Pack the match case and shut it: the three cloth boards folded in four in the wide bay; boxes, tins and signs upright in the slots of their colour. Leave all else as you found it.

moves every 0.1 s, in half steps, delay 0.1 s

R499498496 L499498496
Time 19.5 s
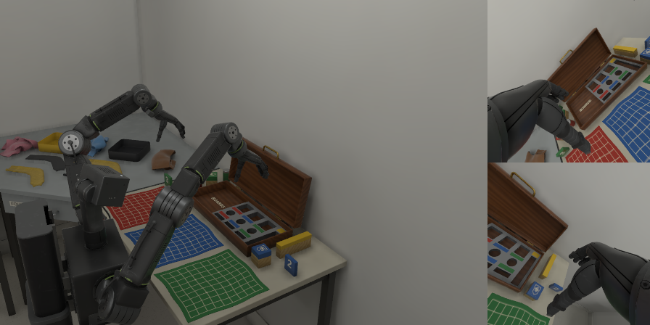C525 R505675601500600500590500544081t513490603i518589604m503590605r489590602l476588586e450664531 L430667664500600500410500456081t513510603i518411604m503410605r489410602l476412586e349661632

E502510
E507536
E514568
E519594
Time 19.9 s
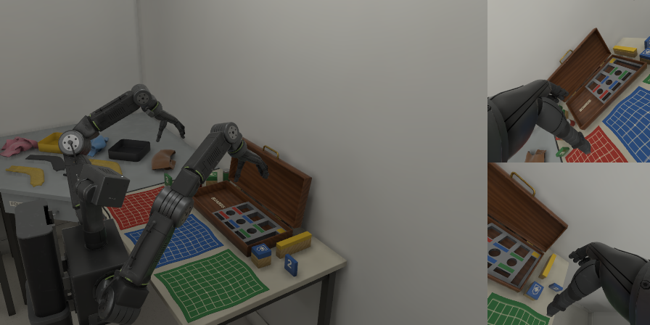C525 R505675600500600500590500544081t513490603i518589604m503590605r489590602l476588586e450664531 L430667664500600500410500456081t513510603i518411604m503410605r489410602l476412586e349661632

E521600
E518585
E511554
hold
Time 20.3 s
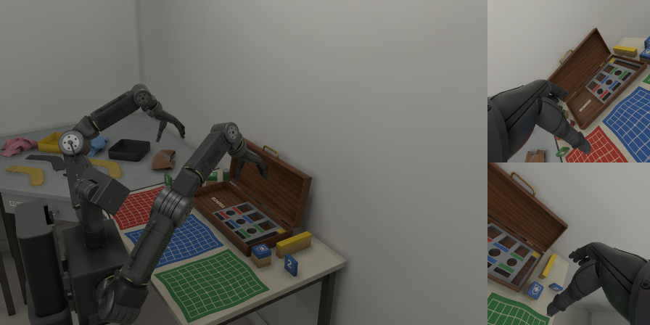C525 R505675600500600500590500544081t513490603i518589604m503590605r489590602l476588586e450664531 L430667664500600500410500456081t513510603i518411604m503410605r489410602l476412586e349661632

hold
hold
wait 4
R499494498e501496502 L499492498
R499484498e501486502 L499484498e501484502
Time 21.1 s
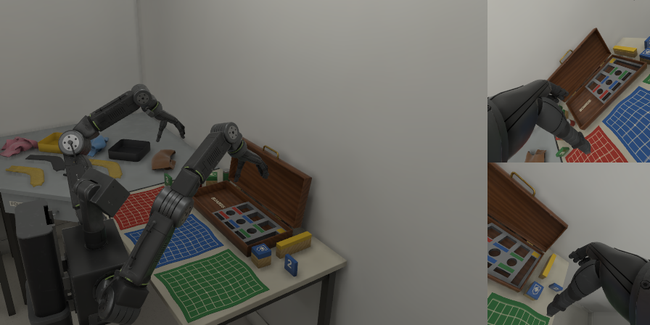C525 R505675600500600500590500544081t513490603i518589604m503590605r489590602l476588586e450664531 L430667664500600500410500456081t513510603i518411604m503410605r489410602l476412586e349661632

R498472497e501474502 L499470498e501472502
R499460496e501460502 L499458496e501460502
R499448496e500454503 L499446496e503450500
R499436496e499452511 L499436496e507444499
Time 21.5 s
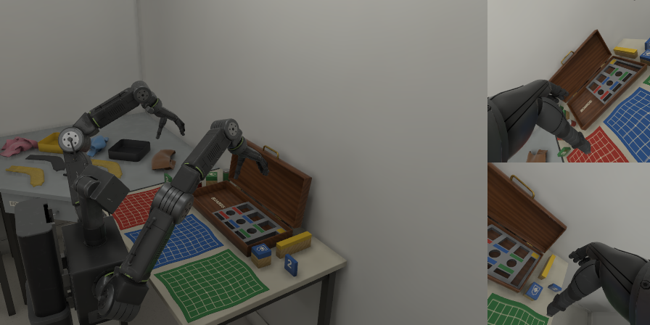C525 R505671601500600500590500544081t513490603i518589604m503590605r489590602l476588586e450661531 L430663664500600500410500456081t513510603i518411604m503410605r489410602l476412586e349658632

R498432497e494450518 L499432496e509442498
R499436498e497450512 L499436498e506444501
R499438498e495446509 L499438498e504442499
R499442496e499446506 L498440497e503444500
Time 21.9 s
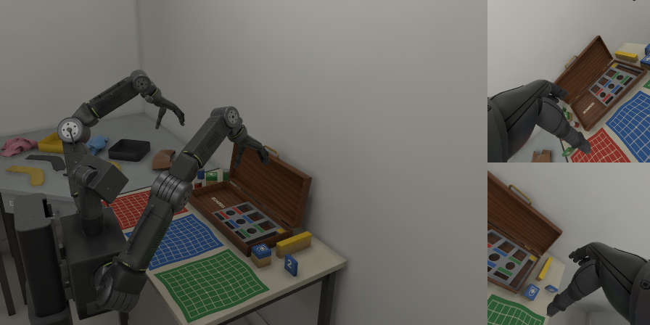C525 R505661601500600500590500544081t513490603i518589604m503590605r489590602l476588586e450652533 L430652664500600500410500456081t513510603i518411604m503410605r489410602l476412586e350648632

R499444496e503446500 L499444496e500444500
R499444496e503446500 L499444496e501446502
R499444496e501446502 L499444496e501446502
R498444497e503446500 L498444497e501446502
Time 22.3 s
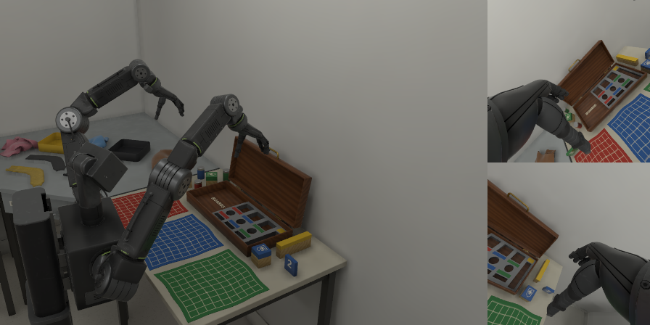C525 R505650600500600500590500544081t513490603i518589604m503590605r489590602l476588586e450641533 L430642664500600500410500456081t513510603i518411604m503410605r489410602l476412586e350637632

R498444497e501446502 L498444497e501446502
R498442497e501448504 L498442497e503444500
R499442496e499448506 L499442496e503444500
R499442496e501448504 L500442497e503444500
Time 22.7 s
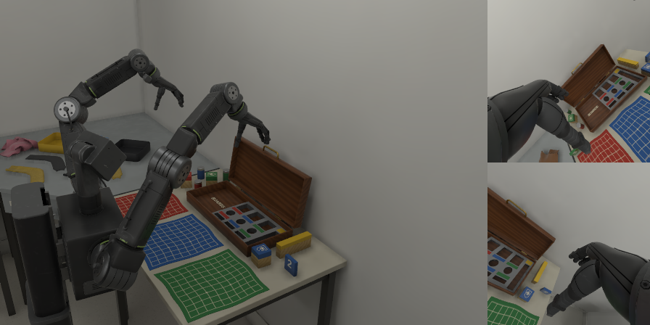C525 R505641601500600500590500544081t513490603i518589604m503590605r489590602l476588586e449631533 L430633664500600500410500456081t513510603i518411604m503410605r489410602l476412586e350627632

R499444496e501446502 L500444497e501444502
R498446497e506446498 L498444497e501446502
R498446497e504446499 L498444497e501446502
R499444496e502448503 L498442497e501446502
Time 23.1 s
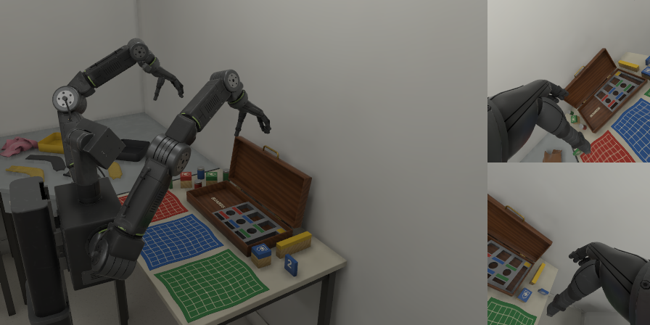C525 R505632601500600500590500544081t513490603i518589604m503590605r489590602l476588586e450622533 L430623664500600500410500456081t513510603i518411604m503410605r489410602l476412586e350618632

R499444496e501448504 L499444496e501444502
R499444496e503448500 L499444496e501446502
R498448497e509448495 L499448496e500446503
R499456496e509444488 L499454496e495448504
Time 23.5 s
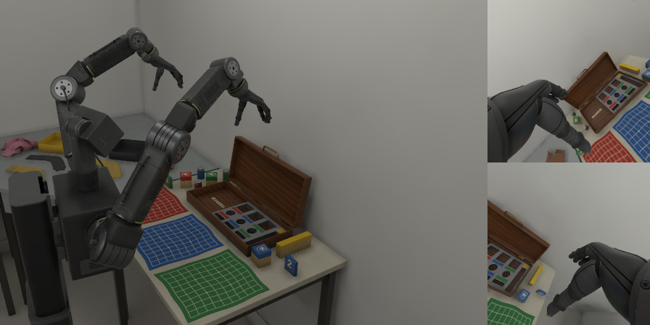C525 R505624601500600500590500544081t513490603i518589604m503590605r489590602l476588586e449615533 L430616664500600500410500456081t513510603i518411604m503410605r489410602l476412586e350612632

R499466496e507454489 L499466496e494458502
R499478496e503470495 L499478496e497474502
hold
hold
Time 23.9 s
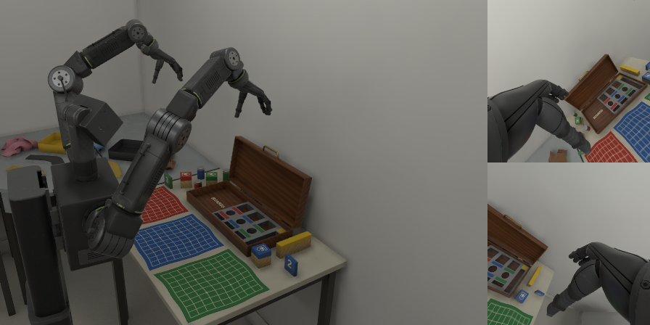C525 R505618600500600500590500544081t513490603i518589604m503590605r489590602l476588586e450607531 L430610664500600500410500456081t513510603i518411604m503410605r489410602l476412586e349604632

hold
hold
hold
B499499501
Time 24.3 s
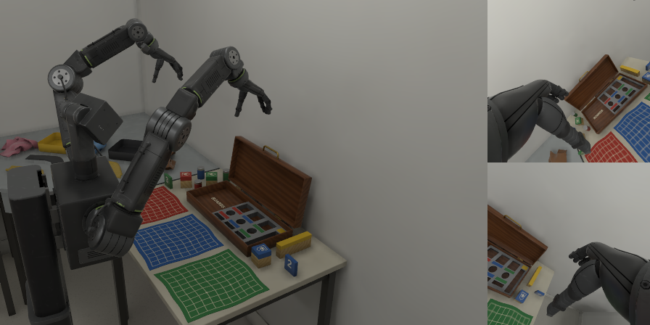C525 R505618601500600500590500544081t513490603i518589604m503590605r489590602l476588586e450607531 L430609664500600500410500456081t513510603i518411604m503410605r489410602l476412586e349604632

B491496504
B478490510
B465484516
B456479521
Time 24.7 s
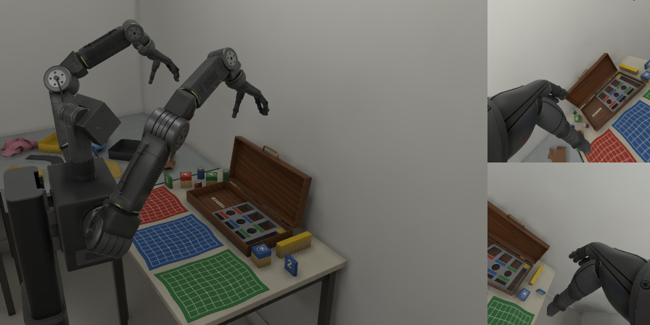C525 R501619600499600499589501546081t513490603i518589604m503590605r489590602l476588586e447606528 L424610662499600499411499454081t513510603i518411604m503410605r489410602l476412586e344604628

B450476524
B449476525
B454478522
B463482518
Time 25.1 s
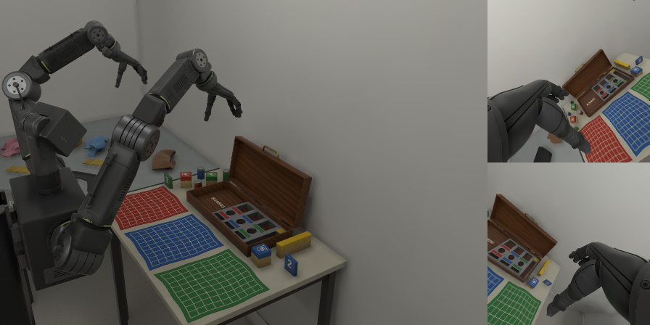C525 R480617587500600500586500552081t513490603i518589604m503590605r489590602l476588586e434606515 L399608643500600500415500448081t513510603i518411604m503410605r489410602l476412586e324604608

B474488512
B488495506
hold
hold
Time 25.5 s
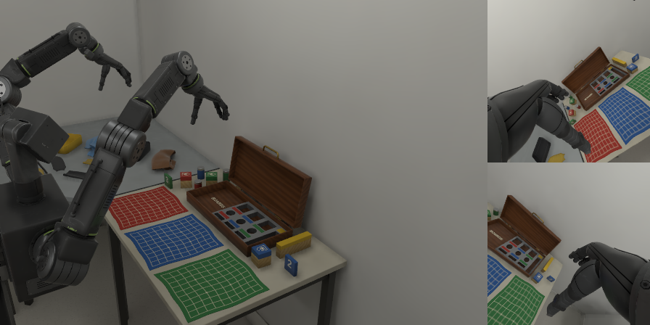C525 R472617582500600500584500554081t513490603i518589604m503590605r489590602l476588586e427607508 L389608636500600500416500446081t513510603i518411604m503410605r489410602l476412586e314604596

hold
hold
hold
hold
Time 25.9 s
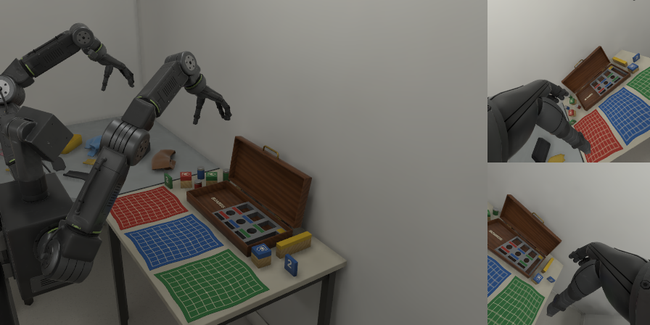C525 R474618584500600500584500554081t513490603i518589604m503590605r489590602l476588586e427607508 L391609638500600500416500446081t513510603i518411604m503410605r489410602l476412586e314604596

hold
hold
L502500499
R498502501504500502500
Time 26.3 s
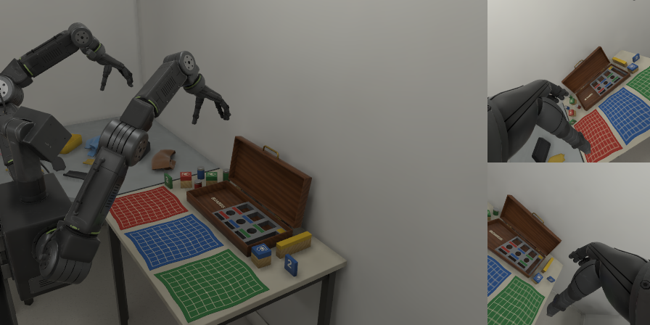C525 R473618584500600500584500554081t513490603i518589604m503590605r489590602l476588586e427607508 L391609638500600500416500446081t513510603i518411604m503410605r489410602l476412586e314604596

R495508510510502508500
R491524531520504518500
R489540558532506530500
R483554583544510546500
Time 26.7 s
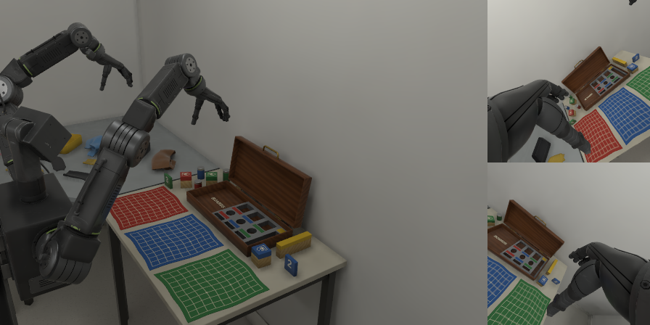C525 R472621589492599509585502553081t513490603i518589604m503590605r489590602l476588586e429608508 L390609637500600500416500446081t513510603i518411604m503410605r489410602l476412586e314604596

R475562604556518564500
R468564616565526584500e565558519
R462558622572534606500e574572518
R463544621576544629500e582584516
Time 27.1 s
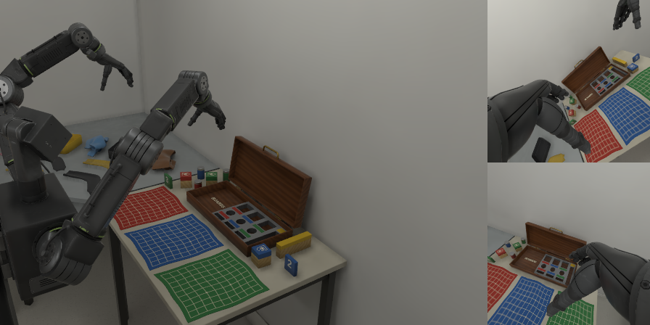C525 R467630606462585537586518547081t513490603i518589604m503590605r489590602l476588586e435614511 L390609638500600500416500446081t513510603i518411604m503410605r489410602l476412586e314604596

R474526614576554655500e581596514
R485494603577558685500e582604511
R502458583577560715500
R532432553575560742500
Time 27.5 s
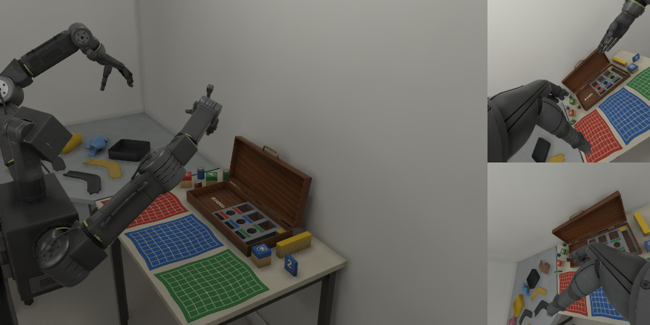C525 R461631627435508576560568543081t513490603i518589604m503590605r489590602l476588586e448628514 L391609637500600500416500446081t513510603i518411604m503410605r489410602l476412586e314604596

R576438517567556764500
R623476483556552777500
R653550458543550783500
R652646442528550776500
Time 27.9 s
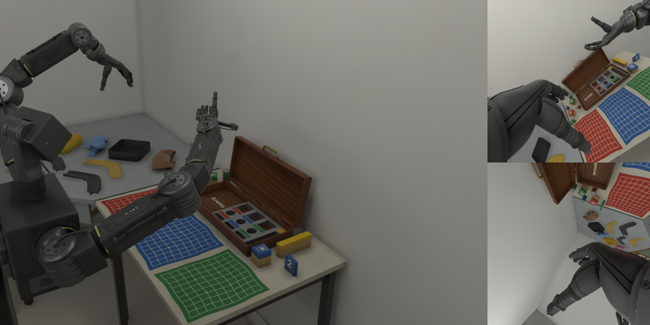C525 R476620631520434573462563568081t513490603i518589604m503590605r489590602l476588586e458644512 L390609637500600500416500446081t513510603i518411604m503410605r489410602l476412586e314604596

R619738430509554761500e543620460
R564798417490558745500e536620455
R506824395475562731500e527612448
R490814365474568708500e521622435
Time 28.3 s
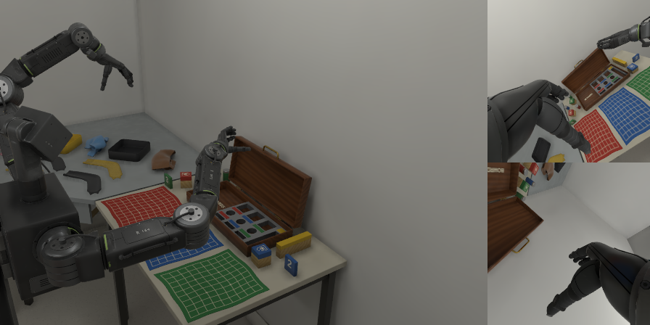C525 R497667617580538546460475588081t513490603i518589604m503590605r489590602l476588586e467668503 L391609638500600500416500446081t513510603i518411604m503410605r489410602l476412586e314604596

R520774340485576671500e514630416
R561730327493584631500e504630406
R583694325498586597500e495618403
R580668332498582574500e486600408
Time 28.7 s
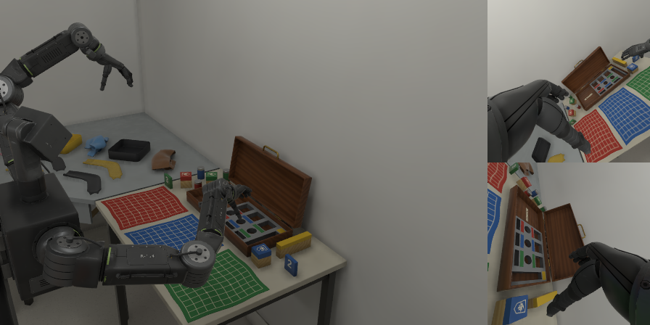C525 R500706594539590519519471594081t513490603i518589604m503590605r489590602l476588586e469684493 L390609637500600500416500446081t513510603i518411604m503410605r489410602l476412586e314604596

R567642344498574558500e482582417
R549616362498564543500e481564427
R536590387498552532500e483548442
R525564414496538521500e487532459
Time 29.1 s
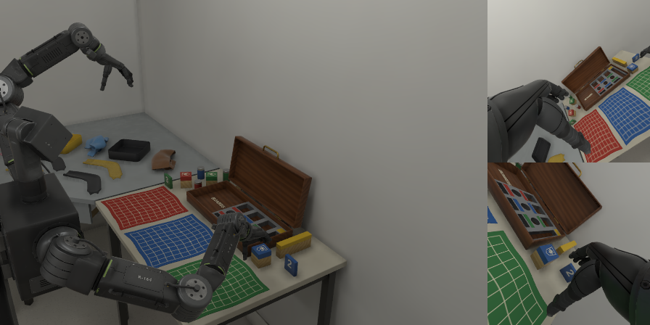C525 R511731568511599508565486575081t513490603i518589604m503590605r489590602l476588586e466701476 L391609637500600500416500446081t513510603i518411604m503410605r489410602l476412586e314604596

R516538446496524512500
R507518473
hold
R500500496500500500500
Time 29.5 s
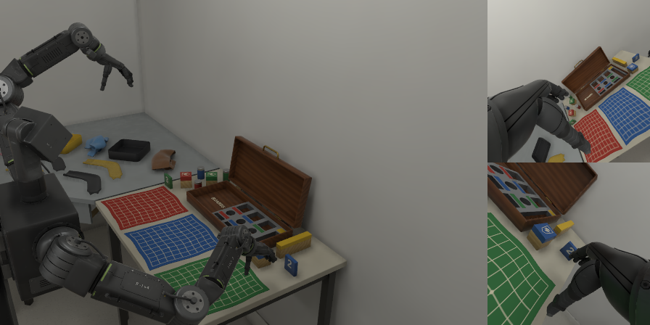C525 R513736561506600506573491568081t513490603i518589604m503590605r489590602l476588586e465703473 L391609637500600500416500446081t513510603i518411604m503410605r489410602l476412586e314604596

hold
hold
hold
L497498499
L489494505500496496500
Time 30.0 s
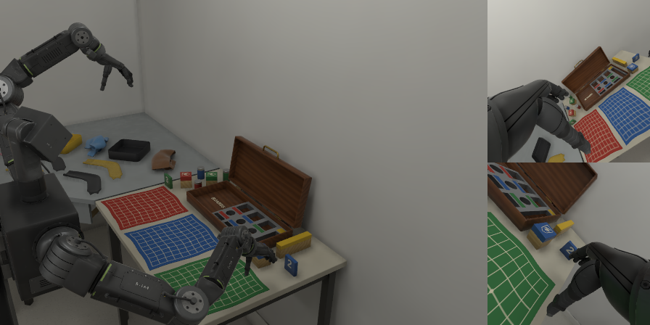C525 R513736561506600506572491568081t513490603i518589604m503590605r489590602l476588586e465703472 L391609637500600500416500446081t513510603i518411604m503410605r489410602l476412586e314604596

L477490512499490487500
L460484522498480478500
L443478533496474470500
L428476544494466459500
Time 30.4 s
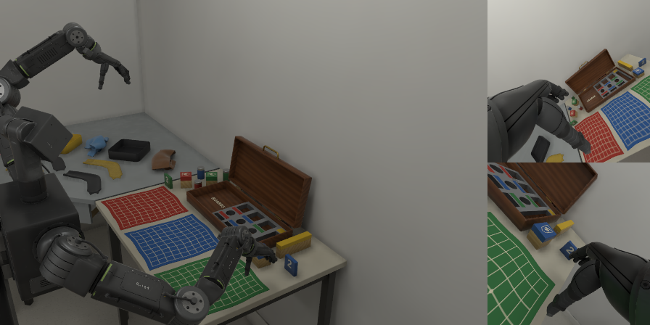C525 R513736561506600506572491568081t513490603i518589604m503590605r489590602l476588586e465703472 L386607641510599499422507438081t513510603i518411604m503410605r489410602l476412586e309606596

L419474552490462450500
L410476560487460440500e416568516
L406482564483458433500e415584522
L407492573478458425500e415602530
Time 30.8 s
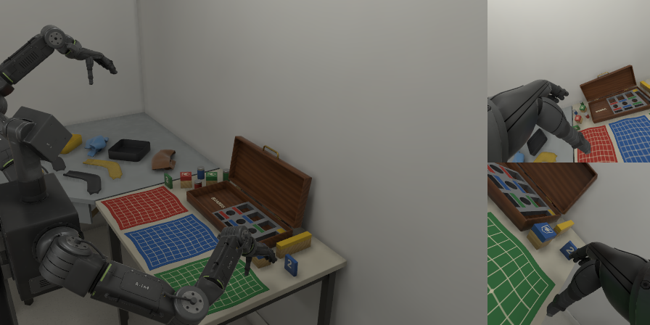C525 R513736561506600506572491568081t513490603i518589604m503590605r489590602l476588586e465703472 L375603649537593498439522424081t513510603i518411604m503410605r489410602l476412586e299613597

L417506586472460419500e426618540
L440528602466464413500e445638559
R499500498 L485556617463470412500e476654583
L551578619462480415500e514664604
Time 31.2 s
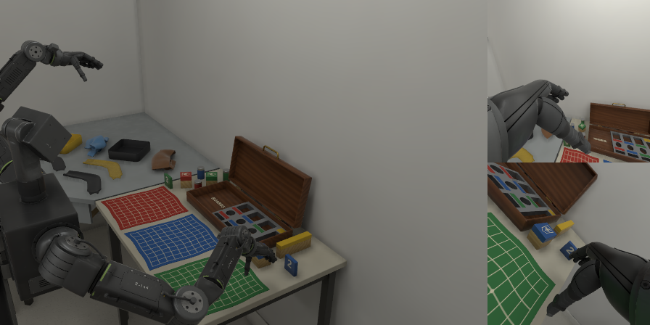C525 R512736561506600506572491568081t513490603i518589604m503590605r489590602l476588586e465703472 L363604664575566497471529409081t513510603i518411604m503410605r489410602l476412586e286632603

L626584599467492422500e560654618
L698570552474508431500e604632621
L756548494483522442500e646606613
Re500500500 L794538433496534458500e675578602
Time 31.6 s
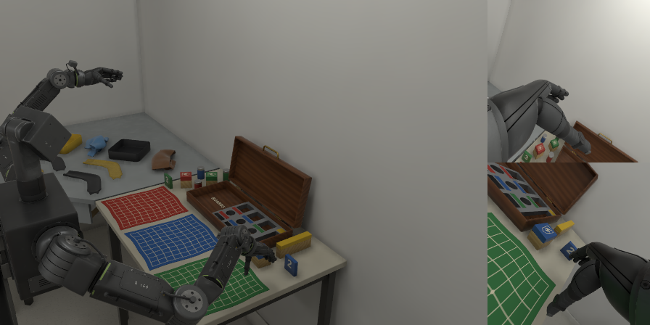C525 R512736561506600506572491568081t513490603i518589604m503590605r489590602l476588586e465703472 L383616680596527491486521403081t513510603i518411604m503410605r489410602l476412586e292657621

L810552386508540479500e692554584
L815590355520542506500e702540559
L803646341531538532500
L779700335541534552500
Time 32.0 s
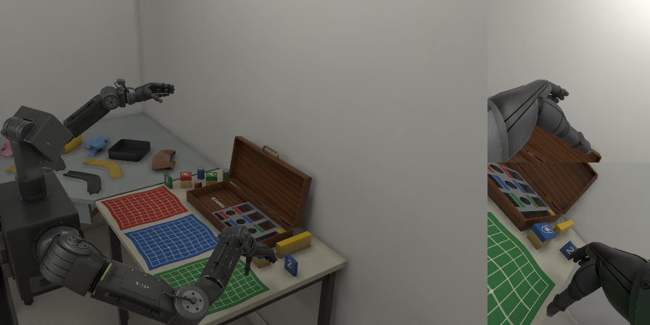C525 R513736561506600506572491568081t513490603i518589604m503590605r489590602l476588586e465703472 L434627663594519471467526409081t513510603i518411604m503410605r489410602l476412586e321668636

L744740332549530561500e694566487
L705760333555530567500e681574467
L663766337558528568500e664584449
L620764352560526571500e644586436
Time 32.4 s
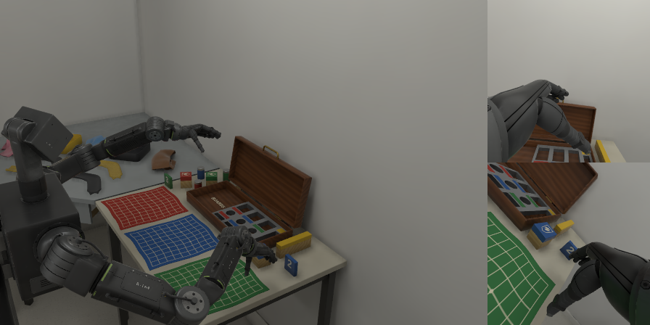C525 R513736561506600506572491568081t513490603i518589604m503590605r489590602l476588586e465703472 L473666637575557466442532425081t513510603i518411604m503410605r489410602l476412586e353677636

L580758369563524572500e621590426
L544744391561524573500e600586422
L516722411556524569500e580582423
L496690428548522564500e561572428
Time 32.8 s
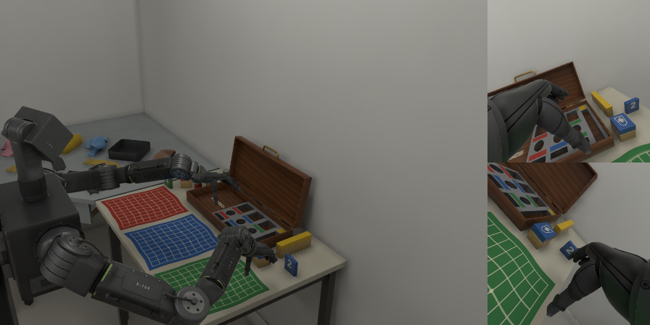C525 R513736561506600506572491568081t513490603i518589604m503590605r489590602l476588586e465703472 L486708617541589483420527446081t513510603i518411604m503410605r489410602l476412586e374691626

L483652442539518553500e546558437
L480610456528514542500e533542450
L482568471519510528500e521526466
L488534484
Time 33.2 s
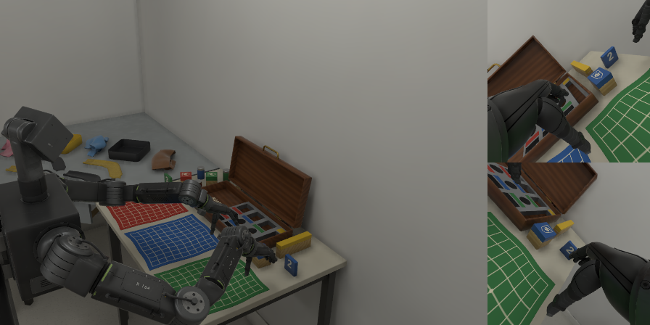C525 R513736561506600506572491568081t513490603i518589604m503590605r489590602l476588586e465703472 L483733608513599501410512459081t513510603i518411604m503410605r489410602l476412586e382702615

hold
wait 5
L497496499
hold
hold
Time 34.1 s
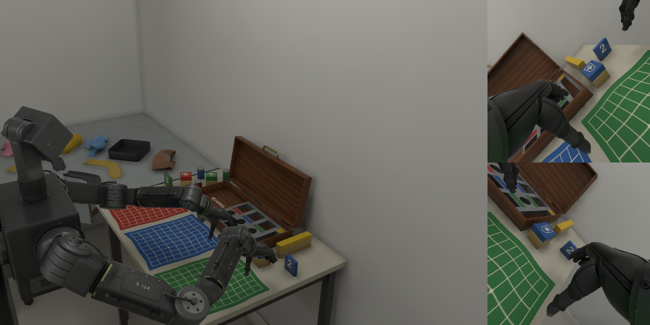C525 R513736561506600506572491568081t513490603i518589604m503590605r489590602l476588586e465703472 L482736607508600504408509461081t513510603i518411604m503410605r489410602l476412586e383703613

hold
L497498499 E499499
E484498
E456495
E426492
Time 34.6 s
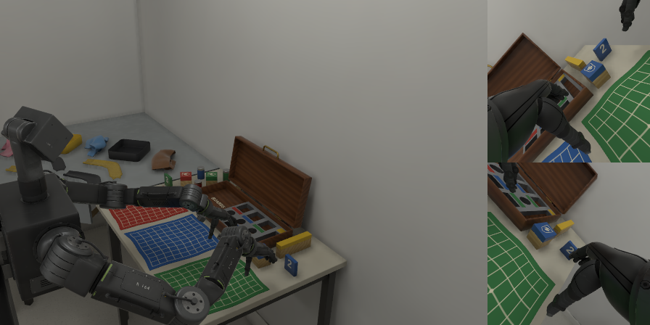C525 R513736561506600506572491568081t513490603i518589604m503590605r489590602l476588586e465703472 L482736607508600504409509461081t513510603i518411604m503410605r489410602l476412586e383703613

E410490
E416491
E443494
hold
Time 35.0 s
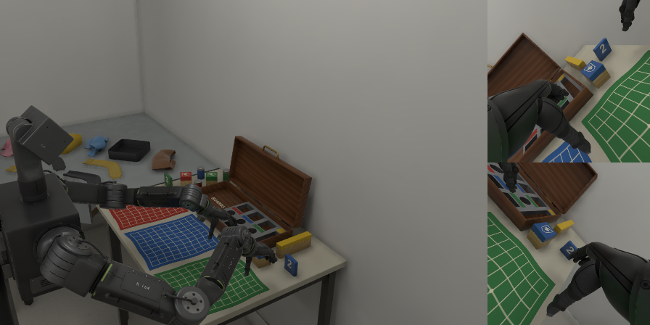C525 R513736561506600506572491568081t513490603i518589604m503590605r489590602l476588586e465703472 L482736607508600504409509461081t513510603i518411604m503410605r489410602l476412586e383703613

hold
hold
hold
hold
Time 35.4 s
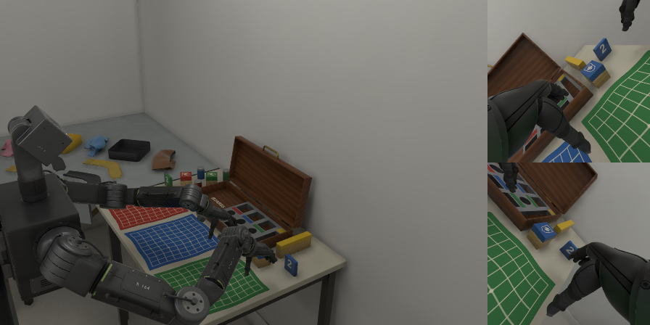C525 R513736561506600506572491568081t513490603i518589604m503590605r489590602l476588586e465703472 L482736607508600504409509461081t513510603i518411604m503410605r489410602l476412586e383703613

hold
R499508502499504502500t500502501i500498501m500498500r500498500l500499501 L498508499499498502500t500498501i500502501m500502500r500502500l500501501
R498516503499506502500t500506502i500497501r500495500l500497502 L500516500499496502500t500491502i500504501r500505500l500503502
R500524504498508503500t500521504i500490503m500494501 L502524501498494503500t500498501i500502501m500502500r500502500l500501501
R500526504498508503500t500503501i500496501m500496500r500497500 L503526502498492503500t500496500i500505500m500505500r500505500l500503502
R500526504498508503500t500500499i500497500m500495500r500497500l500497501 L504528500498492503500m500505500l500503502
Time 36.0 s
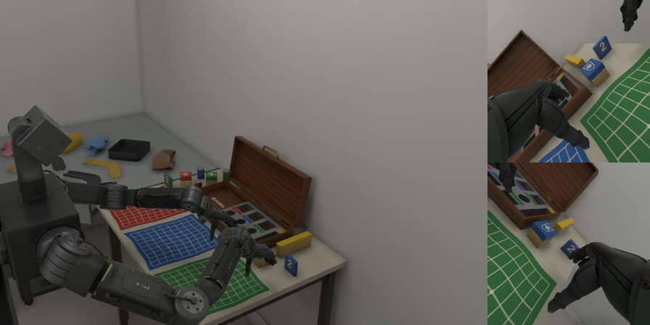C525 R513739561505600505575493566072t513501606i518583606m503586606r490585602l476585587e464704474 L483739607507600503409507458080t513506605i518414605m503412605r490413602l476414587e384704612

R500528504t500496498i500501499m500496500r500495500l500496502 L506528499498492503500t500495500i500505500m500505500r500505500l500504502
R501526506497508501500m500496500l500498501 L504528500498492503500m500501500r500504500l500503502
R501526506497508501500t500503500i500500499m500495500r500495500l500498501 L504528500500492504500t500485501i500508501m500504500r500505500l500504502
R501526506496508502500t500503500i500498499m500499500r500498500 L504528500501494503500t500498500i500503500m500502500r500502500l500502501
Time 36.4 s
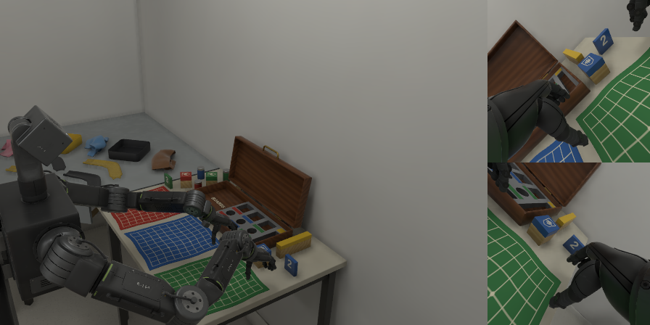C525 R513743562504600504577495564070t513498605i517579607m503581606r490581602l476582589e464705476 L484743607505600502411505455071t513502604i518419605m503417605r490418602l476419589e386705610

R500526504498508503500t500513501i500501500m500498500l500498501 L504528500499494502500t500497500i500504500m500505500r500505500l500503501
R500526504498508503500t500501500i500509498m500498500r500498500l500501499 L503526502499492502500i500502499m500505500l500503501
R500526504498508503500t500502500i500504498m500496500r500495500l500497501 L504526500498492503500t500497500i500504500m500505500r500505500l500504501
R501526506499508502500t500500499i500497498m500495500 L504526500498492503500m500505500r500504500
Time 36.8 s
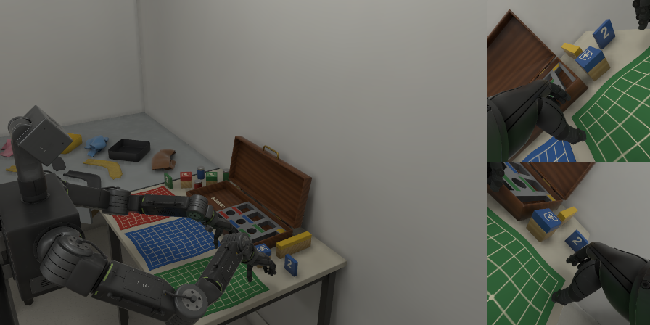C525 R514748563502600502580497560060t513506605i517579607m503578605r490579602l476581590e463707478 L485748608503600501413503451061t513496605i518425605m503422605r490424602l476423591e387706608

R501526506499508502500t500501499i500493499m500495500r500495500l500493502 L504526500498492503500t500496500i500504500m500501500r500505500l500505501
R500526504499508502500t500502500i500492499m500495500r500495500l501493502 L504526500498492503500t501481498i500511499m500505499
R500526504496506502500t500504500i500496500m500496500 L504526500t500497500i500503500m500504500
R499518502i500495500 L502518501499496502500t500489499i500507500m500506500
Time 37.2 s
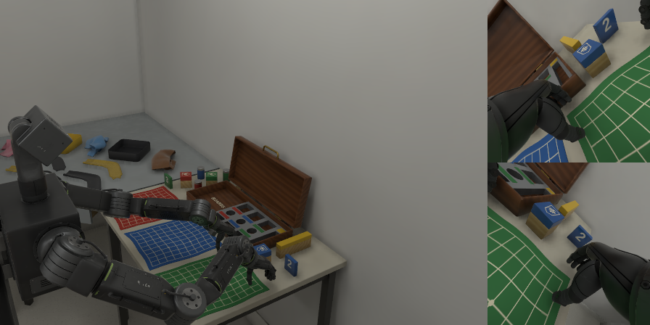C525 R514753564500600501583499556054t513506605i517573605m504572606r490571602l477573592e461708482 L486753608500600500415500447043t513486604i517433605m504427605r490429602l476428592e390707604

Rt500510499i500496500m500497499l500499500 Lt499507500i500496500m500502500
R497502501500502500500t501523496i500488499m500493499 Li500497500m500501500
Rt500499500i500499500m500499500
Ri500502500m500502500
